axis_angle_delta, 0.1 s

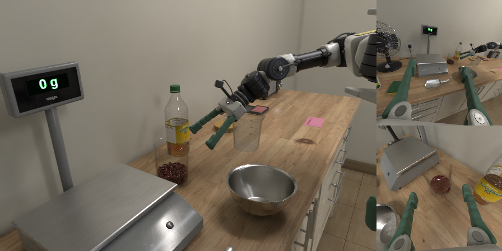R 432 -596 1038, 79 17 -59, 21 -98 0, 124. L 458 94 1236, 40 -91 -12, -92 -40 -1, 124. Camera 604 255 1422, -14 -92 -37, -99 16 -4

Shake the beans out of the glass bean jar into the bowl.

right position: 0.5 0.1 -2.5; rotation: -0.13 -0.58 -0.81 0.5
left position: 0.0 0.0 -0.1
